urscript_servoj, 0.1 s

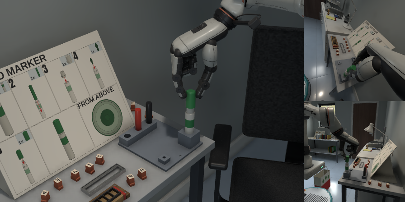R joints 30 15 89 13 96 -114, 574 -115 171, -9 16 -98, 65 75 6, 8, tips 21 46 176, 22 86 178, 10 64 89, -15 61 80, -31 59 72. Torso joints 359. Camera -64 743 812, 57 -63 -53, -74 -67 -1
servoj([0.5247, 0.2606, 1.5603, 0.2352, 1.6683, -1.9979])
rq_move(241)
set_thumb([0.021, 0.046, 0.176])
set_index([0.022, 0.086, 0.178])
set_middle([0.010, 0.064, 0.089])
set_ring([-0.015, 0.061, 0.080])
set_little([-0.031, 0.059, 0.072])
set_torso([0.359])

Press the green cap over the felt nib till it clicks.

servoj([0.5119, 0.1698, 1.6652, 0.2876, 1.5331, -2.0145])
rq_move(255)
set_thumb([0.024, 0.072, 0.168])
set_index([0.026, 0.062, 0.169])
set_ring([-0.015, 0.061, 0.079])
set_little([-0.030, 0.059, 0.072])
